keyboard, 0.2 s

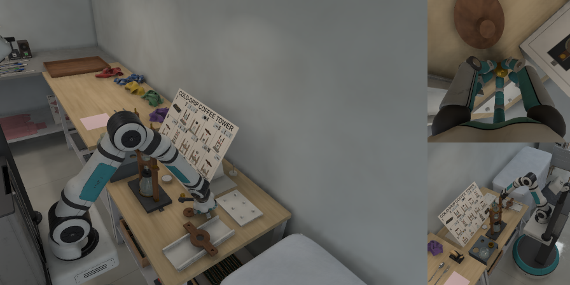R 26 990 969, 14 89 42, 79 -36 49, 30, tips 0 -20 147, 20 -6 149, 17 23 147, -10 17 148, -20 -6 147. Base. Camera 1012, 3 54 84, 100 -6 0

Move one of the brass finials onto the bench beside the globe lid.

> z6 thumb 0 -1 0 index 6 -3 2 middle 0 1 0 ring -4 5 2
